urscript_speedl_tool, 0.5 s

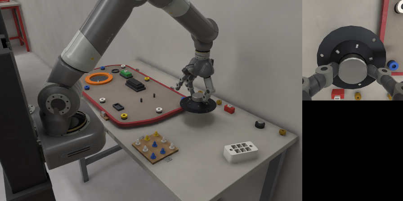R 197 531 1003, -1 100 2, -56 -3 83, 48, tips 0 -37 175, 30 106 171, 0 35 178, -30 106 171. Base. Camera 1516, -1 48 87, 100 2 0

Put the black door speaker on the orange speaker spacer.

speedl(in_tool([0.072, 0.230, -0.002, 0.00, 0.00, 0.00]), a=5)
rq_move(198)
set_thumb([0.000, 0.000, 0.000])
set_index([0.000, -0.010, 0.006])
set_middle([0.000, 0.000, 0.000])
set_ring([0.000, -0.011, 0.006])
set_base([0.000, 0.000, 0.000])
